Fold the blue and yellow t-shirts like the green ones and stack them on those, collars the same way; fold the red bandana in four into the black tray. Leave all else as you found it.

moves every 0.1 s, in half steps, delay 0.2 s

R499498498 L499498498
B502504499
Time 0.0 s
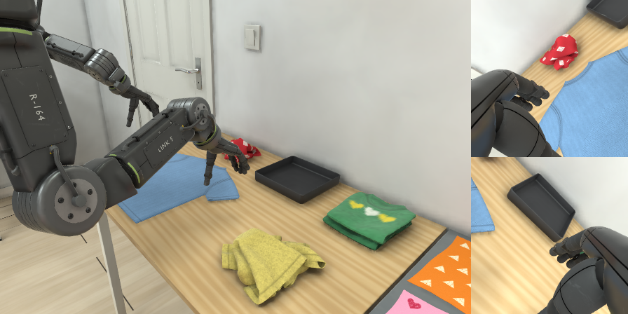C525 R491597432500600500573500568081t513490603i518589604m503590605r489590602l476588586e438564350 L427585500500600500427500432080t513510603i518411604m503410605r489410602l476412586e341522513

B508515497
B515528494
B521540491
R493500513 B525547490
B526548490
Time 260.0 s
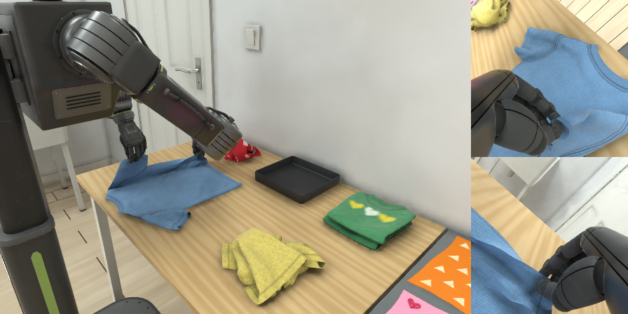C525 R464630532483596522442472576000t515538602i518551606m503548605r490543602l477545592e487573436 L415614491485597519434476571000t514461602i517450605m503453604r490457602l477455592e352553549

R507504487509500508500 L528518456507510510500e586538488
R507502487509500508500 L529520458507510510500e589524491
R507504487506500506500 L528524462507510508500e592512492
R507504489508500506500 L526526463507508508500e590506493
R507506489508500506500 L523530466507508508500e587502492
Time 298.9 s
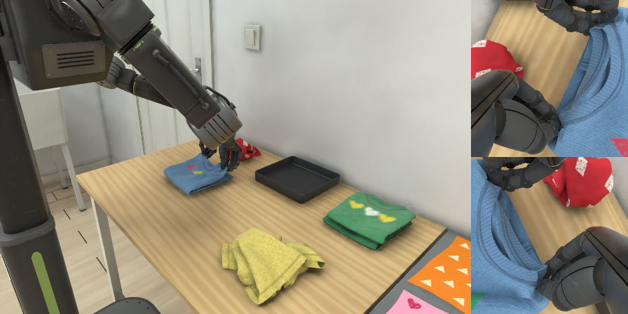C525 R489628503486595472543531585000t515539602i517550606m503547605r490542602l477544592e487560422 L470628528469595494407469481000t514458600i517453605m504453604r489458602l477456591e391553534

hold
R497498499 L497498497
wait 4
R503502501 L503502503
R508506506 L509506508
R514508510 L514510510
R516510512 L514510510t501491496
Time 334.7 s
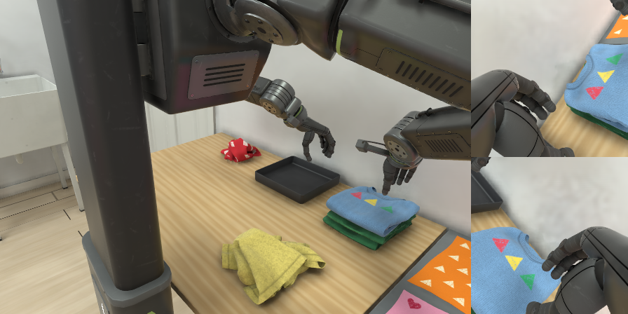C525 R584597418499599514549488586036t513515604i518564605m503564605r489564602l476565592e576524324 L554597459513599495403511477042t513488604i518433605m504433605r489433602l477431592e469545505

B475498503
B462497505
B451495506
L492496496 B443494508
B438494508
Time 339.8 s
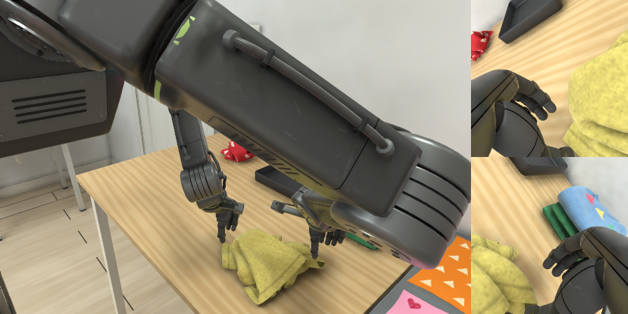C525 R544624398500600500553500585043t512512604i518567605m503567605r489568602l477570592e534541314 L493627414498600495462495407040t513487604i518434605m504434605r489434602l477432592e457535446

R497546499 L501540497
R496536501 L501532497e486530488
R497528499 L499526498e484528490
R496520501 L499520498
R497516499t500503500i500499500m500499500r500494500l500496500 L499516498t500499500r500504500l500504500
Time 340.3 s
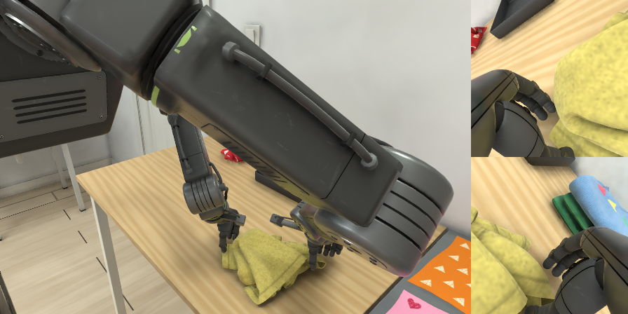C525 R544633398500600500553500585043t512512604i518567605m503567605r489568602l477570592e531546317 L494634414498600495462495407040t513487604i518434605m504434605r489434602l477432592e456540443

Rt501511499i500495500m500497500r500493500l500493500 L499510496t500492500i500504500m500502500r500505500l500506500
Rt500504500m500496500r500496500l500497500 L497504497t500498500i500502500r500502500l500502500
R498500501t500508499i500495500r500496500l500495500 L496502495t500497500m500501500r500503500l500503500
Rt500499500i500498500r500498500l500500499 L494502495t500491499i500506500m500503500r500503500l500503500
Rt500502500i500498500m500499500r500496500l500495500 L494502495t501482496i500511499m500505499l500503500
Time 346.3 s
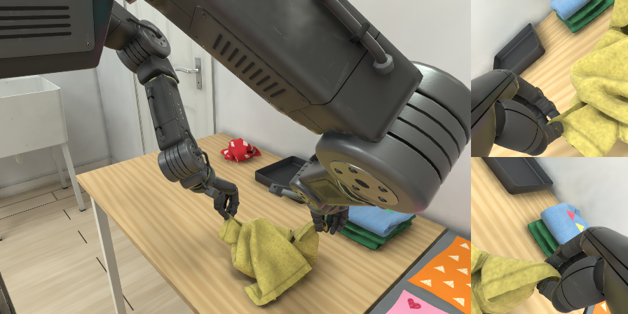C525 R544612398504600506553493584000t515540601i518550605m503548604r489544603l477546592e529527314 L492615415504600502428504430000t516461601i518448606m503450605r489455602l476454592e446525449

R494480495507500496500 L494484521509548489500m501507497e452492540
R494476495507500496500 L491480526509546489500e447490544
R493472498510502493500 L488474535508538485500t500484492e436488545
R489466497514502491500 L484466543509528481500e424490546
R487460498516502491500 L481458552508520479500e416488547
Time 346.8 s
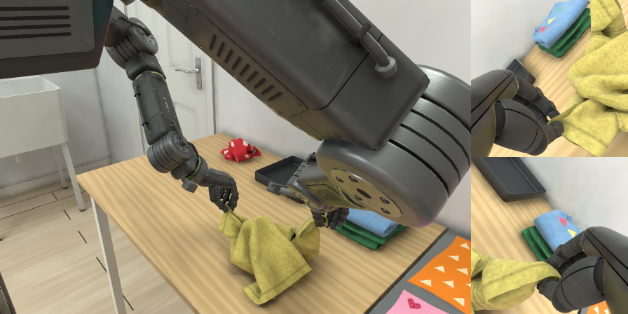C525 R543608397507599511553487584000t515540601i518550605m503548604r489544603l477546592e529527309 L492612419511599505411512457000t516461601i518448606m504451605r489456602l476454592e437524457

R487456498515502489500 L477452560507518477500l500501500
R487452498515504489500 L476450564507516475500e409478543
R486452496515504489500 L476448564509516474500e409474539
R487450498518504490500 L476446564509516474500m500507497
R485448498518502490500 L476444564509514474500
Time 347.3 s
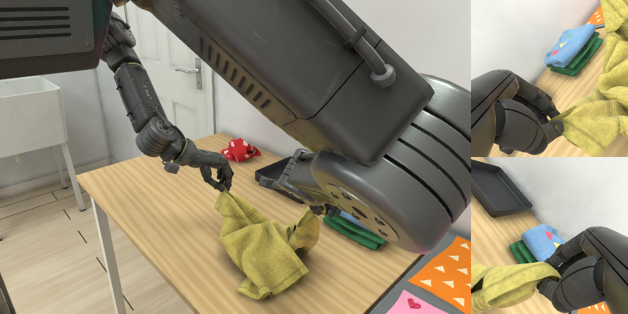C525 R541600397514597520553475581000t515540601i519550605m503548604r489544603l477546592e527527303 L489603430527596507408528471000t517461601i518448606m504451605r489456602l476455592e422521466

R484446496516502491500 L475440562506508479500
R487442498516502491500 L477434560505502482500i499517494
R486438496514502490500 L476430558504496484500e441452525
R487436498514502491500 L478426557504494486500e444450522
R485434498514502491500 L477426555504494486500t499483491e443450518
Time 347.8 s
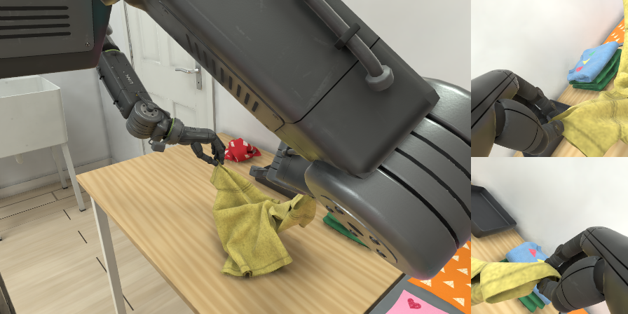C525 R539590397520593530552464577000t515540601i519550605m503548604r489544603l477546592e524527297 L485592443541591510412542479000t517461601i519448606m503452605r489456602l476455592e406514473

R487434498514502491500 L477424555504494486500i497517493r500501500e440450515
R487432498514502491500 L475424554504494486500
R487436498514502490500 L476428551502494487500
R489452497 L482448537
L490470522
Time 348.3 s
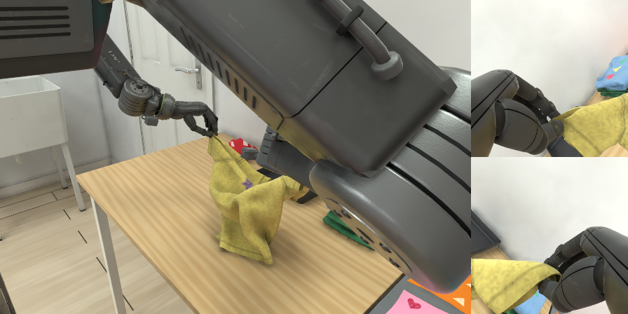C525 R537577397526589538551454573000t515540601i519550605m503548604r489544603l477546592e524525293 L481577454548587514417550477000t516461601i518448606m503453604r489457602l476455592e395504477

L496486508501498497500
hold
hold
hold
R499498498
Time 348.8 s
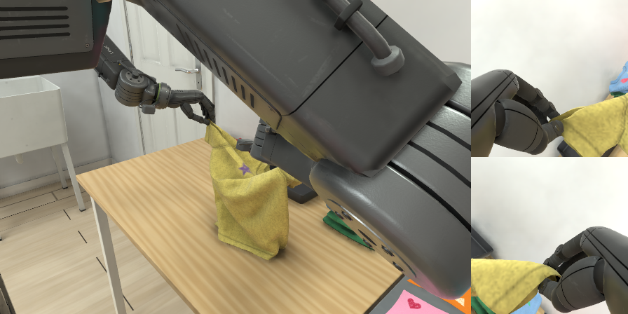C525 R536572397529587541550450571000t515540601i519550605m503548604r489544603l477546592e524524291 L480572458551585515419553475000t516461601i517448606m503453604r489457602l476455592e389500477

hold
L499500496
R501498497
hold
hold
hold
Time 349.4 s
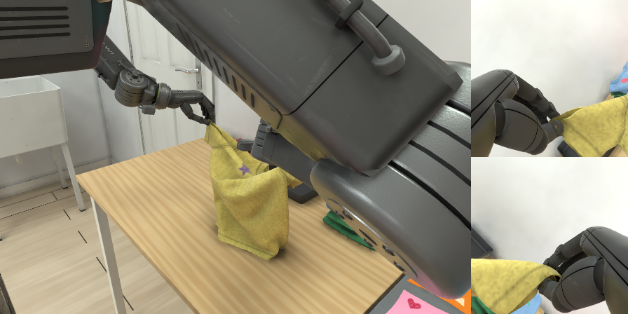C525 R536572397529587541550450571000t515540601i519550605m503548604r489544603l477546592e524524291 L480572458551585515419553475000t516461601i517448606m503453604r489457602l476455592e389501477

hold
hold
hold
hold
hold
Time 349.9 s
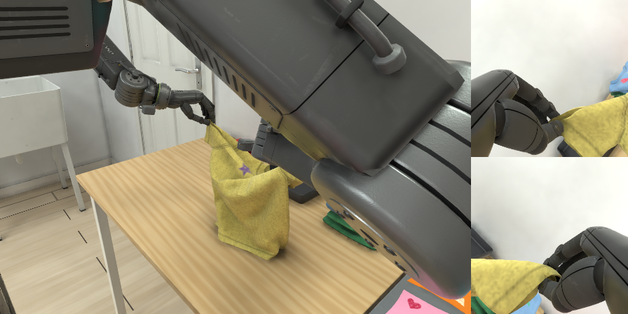C525 R536572397529587541550450571000t515540601i519550605m503548604r489544603l477546592e524524291 L480572458551585515419553475000t516461601i517448606m503453604r489457602l476455592e389501477

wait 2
R507484496504500499500e508486498 L500484506501500497500
R515470495505498496500 L501470516501498496500
R523458493507498496500 L501458525503498495500
R524456490507498496500 L500454527503498495500
R526452490509498495500 L501452529502496493500
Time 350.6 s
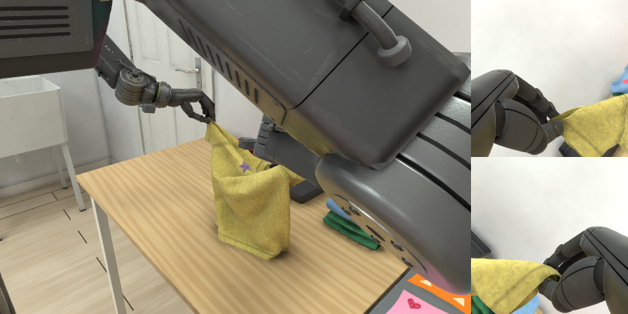C525 R537570397529586542549449570000t515540601i519550605m503548604r489544603l477546592e525522291 L480570459551584516419554475000t516461601i517448606m503453604r489457602l476455592e388500477

R525452492509498495500 L503452529502496493500
R527452492508498493500 L503452529502496493500
R525452492508498493500 L503452529502498493500
R524452495 L504452526502498493500
R522454495507500496500 L504454526502496493500
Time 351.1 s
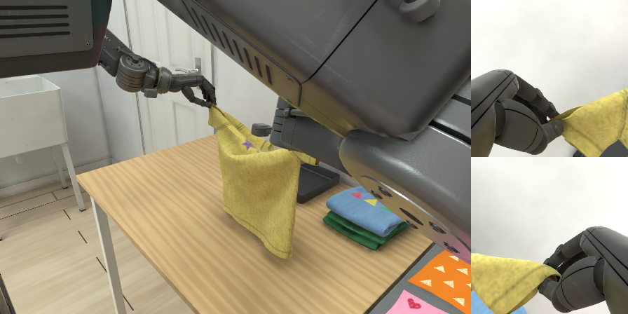C525 R543561396531583546547444568000t515540601i519550605m503548604r489544603l477546592e526517287 L481562465554582518422557474000t516460601i517448606m503453604r489457602l476455592e383495477

R520456498507500496500 L505454524502496493500
R518456498507498496500 L506454525502496493500e492480500
R519456500505498496500 L507454523503496495500
R519454500505498496500 L507456523503496495500
R517454501505498496500 L507456523504498492500
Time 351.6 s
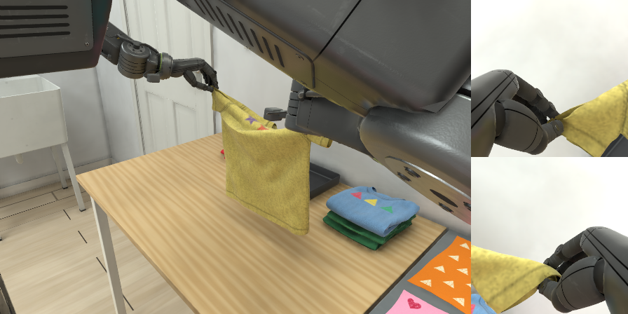C525 R547552395534579550544439566000t515540601i519550605m503548604r489544603l477546592e528513285 L482552470557580520425561473000t516460601i517448606m503453605r489457602l476455592e379492476

R516456499505498496500 L505458522504498492500
R512468498 L503468516503498495500
R506482498504500499500
hold
hold
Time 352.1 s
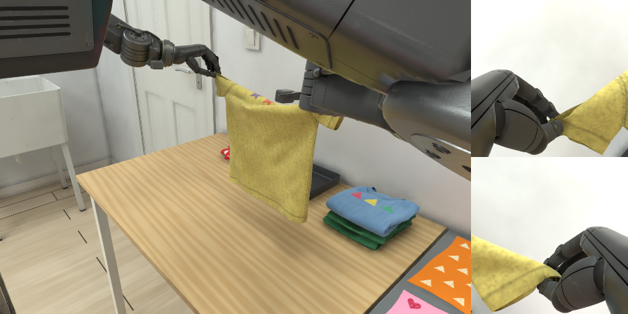C525 R551544396535577553542436565000t515540601i519550605m503548604r489544603l477546592e529509283 L484544475560577522428564473000t516460601i517448606m503453605r489457602l476455592e377489476

hold
hold
hold
hold
hold
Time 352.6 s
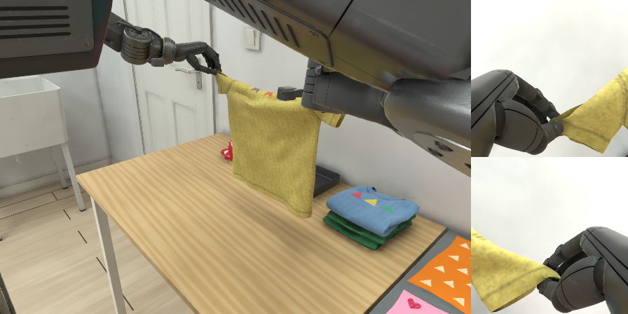C525 R551543396535577554542436564000t515540601i519550605m503548604r489544603l477546592e529509283 L484543475560577523428564473000t516460601i517448606m503453605r489457602l476455592e377489476

hold
hold
hold
hold
hold
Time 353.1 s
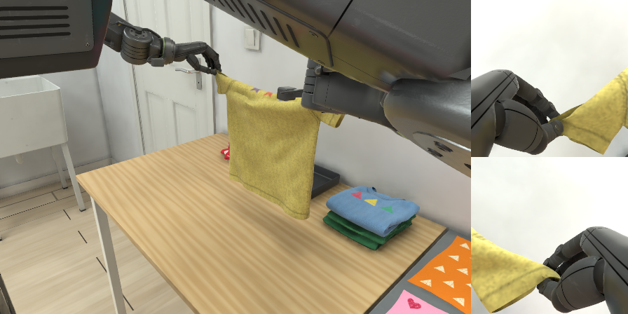C525 R551543396535577554542436564000t515540601i519550605m503548604r489544603l477546592e529509283 L484543475560577523428564473000t516460601i517448606m503453605r489457602l476455592e377489476

hold
hold
hold
hold
hold
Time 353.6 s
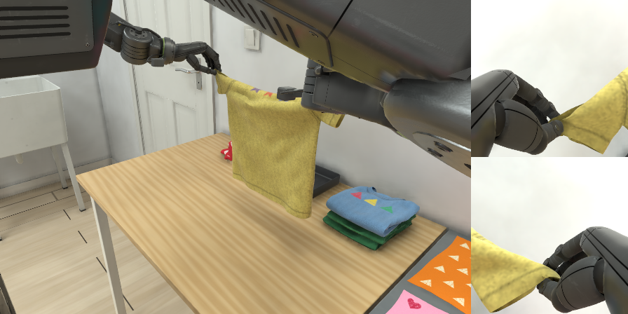C525 R551543396535577554542436564000t515540601i519550605m503548604r489544603l477546592e529509283 L484543475560577523428564473000t516460601i517448606m503453605r489457602l476455592e377489476

hold
hold
hold
hold
hold
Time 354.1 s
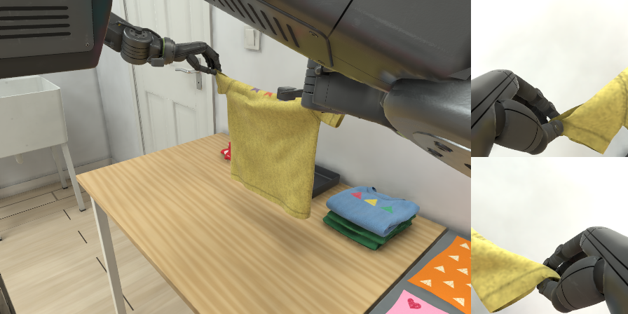C525 R551543396535577554542436564000t515540601i519550605m503548604r489544603l477546592e529509283 L484543475560577523428564473000t516460601i517448606m503453605r489457602l476455592e377489476

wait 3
B501503500
B504511500
B507522501
B510532501
B512541501
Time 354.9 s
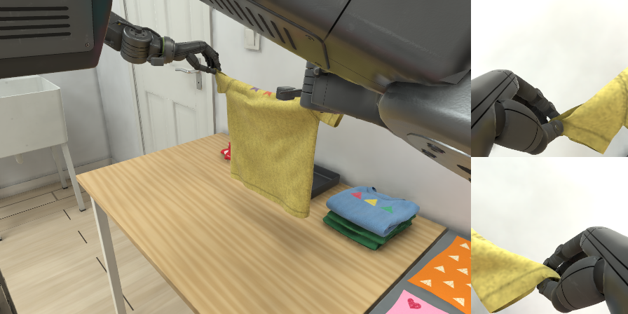C525 R551543397535576554542435564000t515540601i519550605m503548604r489544603l477546592e528509285 L483543477560577523428564473000t516460601i517448606m503453605r489457602l476455592e377489478

B515549502
B517555502
B518558502
B519561502
B520562502
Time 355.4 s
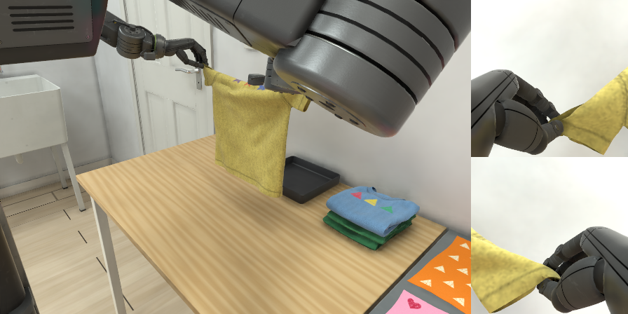C525 R541543421535577554542436564000t515540601i519550605m503548604r489544603l477546592e520509308 L474543500560577523428564472000t516460601i517448606m503453605r489457602l476455592e367489500

B519561502
B518558502
B517554502
R498498494500500500500 B515547502
B512539501
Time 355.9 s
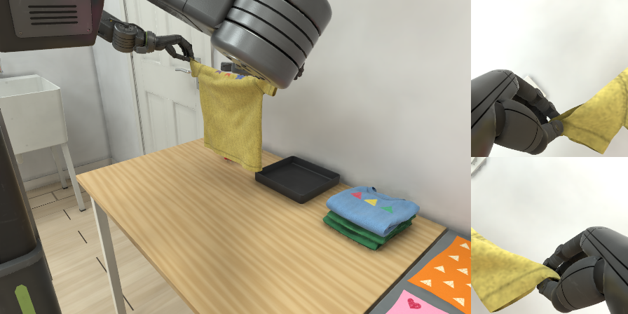C525 R527543457535577554541436565000t515540601i519550605m503548604r489544603l477546592e507509340 L458544535560577523429564472000t516460601i517448606m503453605r489457602l476455592e353489531

B509530501
B506521501
B503510500
hold
hold
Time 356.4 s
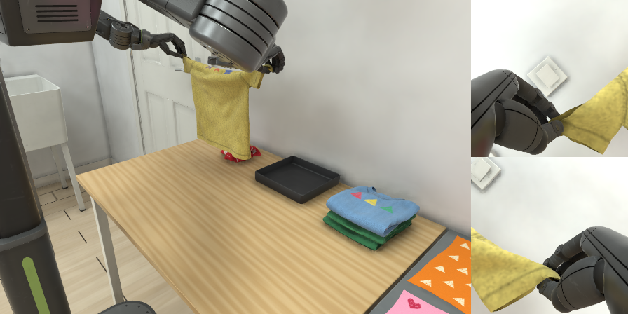C525 R520543474534577554541436565000t515540601i519550605m503548604r489544603l477546592e500508359 L451544552560577524429564471000t516460601i517448606m503452605r489457602l476455592e345489550

hold
hold
hold
hold
hold
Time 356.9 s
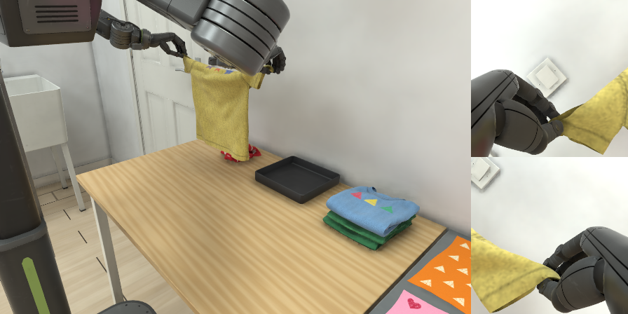C525 R520543473534577554541436565000t515540601i519550605m503548604r489544603l477546592e499509360 L452543551559577524429564472000t516460601i517448606m503452605r489457602l476455592e344489550

hold
hold
hold
hold
hold
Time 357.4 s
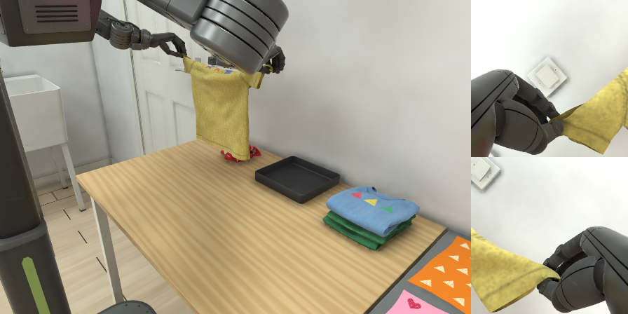C525 R520543473534577554541436565000t515540601i519550605m503548604r489544603l477546592e499509360 L451543551560577524429564472000t516460601i517448606m503452605r489457602l476455592e344489550

hold
hold
hold
hold
hold
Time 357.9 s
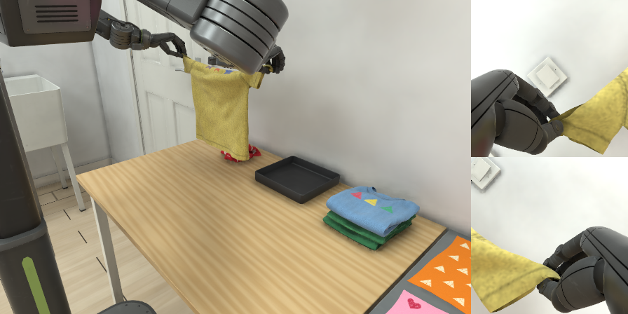C525 R520543473534577554541436565000t515540601i519550605m503548604r489544603l477546592e499509360 L451543551560577524429564472000t516460601i517448606m503452605r489457602l476455592e344489550

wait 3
R495506510 L495506512
R492514521 L496512526500502500500
R489520533 L493518540
R490522535500502500500 L493522544500504500500
R488524537 L493524544
R488524535 L492524542
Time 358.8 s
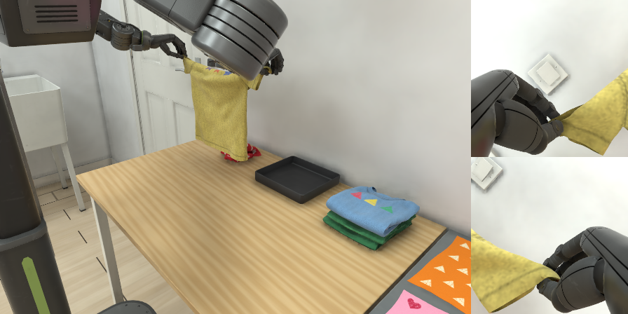C525 R519545476534577554541436565000t515540601i519550605m503548604r489544603l477546592e500511363 L451545554560577524429564472000t516460601i517448606m503453605r489457602l476455592e344489550

R489526531500502500500 L491524538500502500500
R491528524 L491526532500502500500
R491534519 L493532525
R491536513498500501500 L495536516501502502500
R492542507 L494540508499500504500
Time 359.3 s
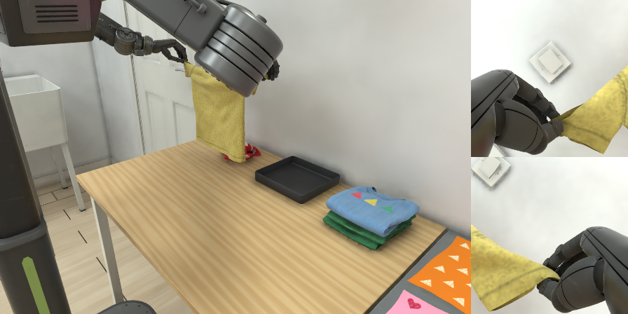C525 R518550483535577554542436564000t515540601i519550605m503548604r489544603l477546592e499518369 L450550563560577522428564473000t516460601i517448606m503453605r489457602l476455592e344490550

R494544500496500501500 L494542502
R490544495497500503500 L491544497499500504500
R489544491497500503500e492512502 L489544491499500504500
R485544486497500503500 L485544486497500505500
R482542483495500504500 L480542483497500505500e509508501
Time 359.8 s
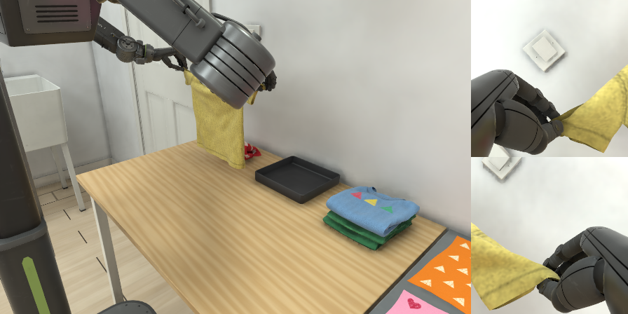C525 R516558485534578553542437565000t515540601i519550605m503548604r489544603l477546592e497523372 L449558565559578521427563474000t516460601i517448606m503453605r489457602l476455592e347493551

R476542478 L475542479497500505500
R471542475495500504500 L473540475498500507500
R468542472495500504500 L470542472
R466542471493500504500 L468542470498500507500
R465544469493500504500 L465544469498500507500
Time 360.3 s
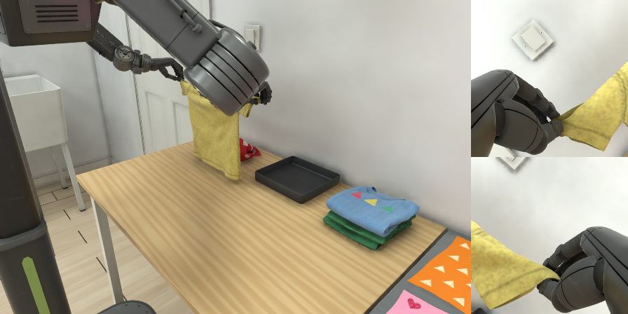C525 R513567481532580550544440567000t515540601i519550605m503548604r489544603l477546592e495525371 L445567562556580520425560473000t516460601i517448606m503453605r489457602l476455592e348495550

R465546467491500505500 L465546467497500509500
R463548468491500505500 L462548466497500509500
R460550466491500505500 L462550466497500509500
R460552464491500505500e484510490 L460552464495500512500
R460554464492500507500e484510490 L460552464495500512500
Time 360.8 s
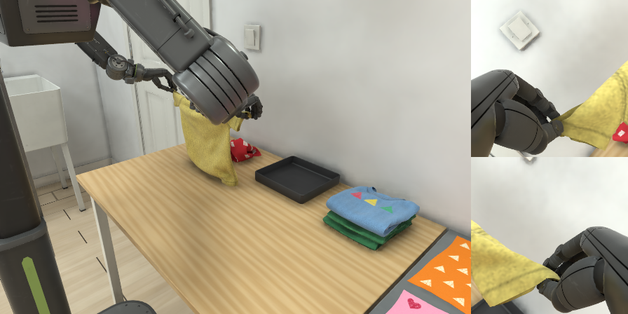C525 R506576476530583546546445570000t515540601i519550605m503548604r489544603l477546592e491528368 L439576557552583519422555472000t516460601i517448606m503453605r489457602l476455592e347498550

R458554465490500507500e484510490 L459554462495500512500
R457554463490500507500e482512491 L457554463497500511500
R457554463489500505500e482512491 L457554463497500511500
R457554461489500505500e482512491 L457554461495500512500e508518498
R457554461490500507500e481512491 L457554461495500512500e510518497
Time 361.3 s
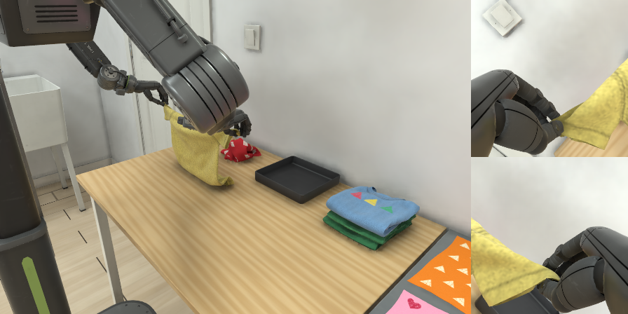C525 R498587469526587541548451573000t515540601i519550605m503548604r489544603l477546592e488530366 L431587550545587517418548470000t516460601i517448606m503453604r489457602l476455592e347501549

R457554461490500507500e481512491 L457552461495500512500
R454554460490500507500e481512491 L456552459495500512500e499524490
R454554460490500507500 L456552459495500512500e494528487
R454552460489500505500 L454552460495500512500
R455552462488500508500 L455552462495500512500
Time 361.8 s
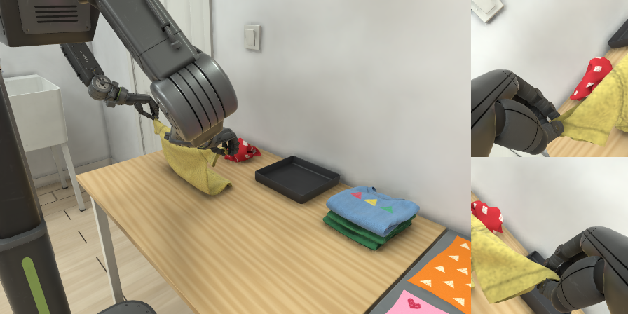C525 R489598462522591535550459576000t515540601i519550605m503548604r489544603l477546592e484532364 L422598543539591514414541469000t516461601i517448606m503453604r489457602l476455592e348505548

R457550461490500507500 L455550462495500512500
R457548463489500505500 L457548461497502511500
R457548463491500505500 L458548461497500509500
R457546463491500505500 L457546461497500509500
R457546461491500505500 L459544462497500509500
